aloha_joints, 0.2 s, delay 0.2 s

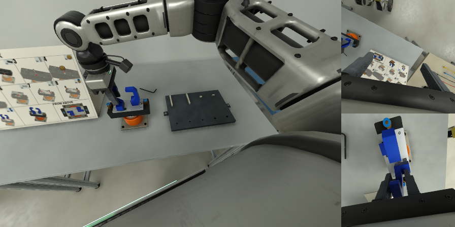R joints 99 4 -100 77 101 -83 -3, 452 44 150, 0 -1 -100, -97 26 0, 28. L joints 2 142 16 78 141 -111 5, 325 393 494, 0 0 -100, 0 100 0, 110. Torso joints 454. Base. Head -23 54. Camera 107 -28 457, 54 -23 -81, -39 -92 0
[0.034, 2.473, 0.274, 1.362, 2.461, -1.937, 0.085, 1.00, 1.731, 0.061, -1.752, 1.343, 1.767, -1.449, -0.051, 0.26, 0.454, 0.000, 0.000, 0.000, -0.401, 0.950]

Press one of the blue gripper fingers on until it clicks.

[0.033, 2.473, 0.275, 1.361, 2.462, -1.937, 0.084, 1.00, 1.717, 0.061, -1.757, 1.345, 1.755, -1.438, -0.049, 0.26, 0.454, 0.000, 0.000, 0.000, -0.398, 0.948]
